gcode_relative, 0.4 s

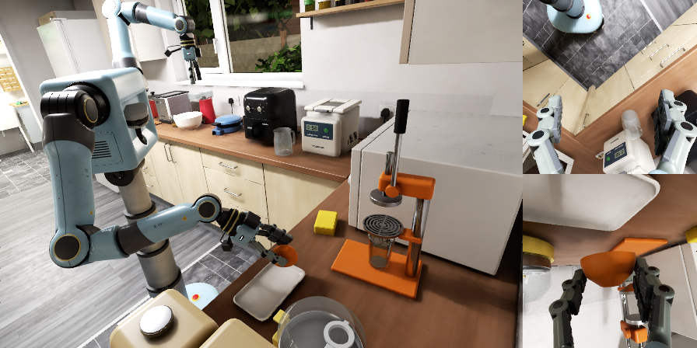R 530 -441 97, 79 -19 -59, 28 96 7, 59. L 266 331 453, 0 0 -100, 0 100 0, 104. Camera 472 -1008 599, 3 90 -43, 99 -8 -10

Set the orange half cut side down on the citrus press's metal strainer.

T1 G91 G1 X61.1 Y4.3 Z57.2 A-0.1 B-0.2 C2.6 S53.6
T2 G91 G1 X-0.1 Y-0.4 Z-0.1
